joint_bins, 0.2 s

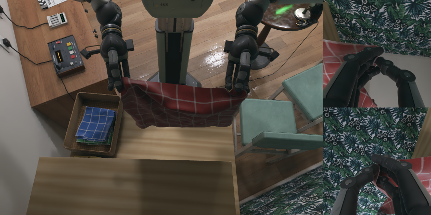R joints 131 60 -102 139 -53 -47 -32, 587 -169 1473, 98 20 -8, -8 -2 -100, 0, tips 0 -6 146, 23 -1 144, 0 11 149, -23 -5 145. L joints 115 58 -83 137 -62 -47 -34, 594 151 1474, 97 -22 -10, 9 -3 100, 0, tips 0 6 144, 23 2 145, 0 -7 149, -23 2 144. Torso joints 882. Base. Camera 871 -33 2008, -38 -3 -93, -2 100 -3

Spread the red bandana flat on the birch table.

128 128 128 128 128 128 128 0 128 128 128 128 128 128 128 128 128 128 128 128 128 128 128 128 128 128 128 0 128 128 128 128 128 128 128 128 128 128 128 128 128 128 128 128
